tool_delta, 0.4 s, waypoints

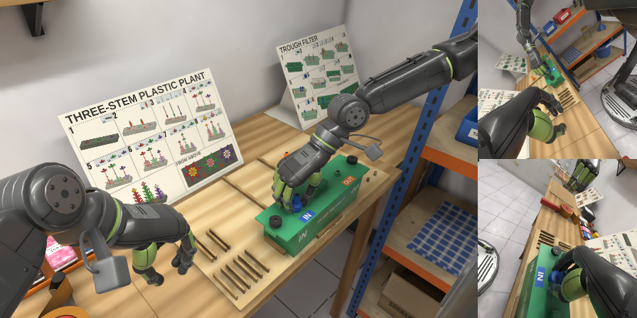R 126 504 514, 0 100 0, -91 0 -42, 20, tips 15 29 124, 21 64 125, 4 65 125, -13 60 122, -27 62 110. L -101 413 284, 1 100 0, -73 0 -68, 20, tips 15 -30 124, 24 -64 126, 6 -65 126, -10 -40 66, -21 -39 60. Base. Camera 614, 0 60 80, 100 0 0

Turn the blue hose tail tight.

R500500500501500522485t502517495i499490497m500495499r500499500l500499500 L500500500500500500499t500500500i500501500m500500500r500500500l500500500 B500500500
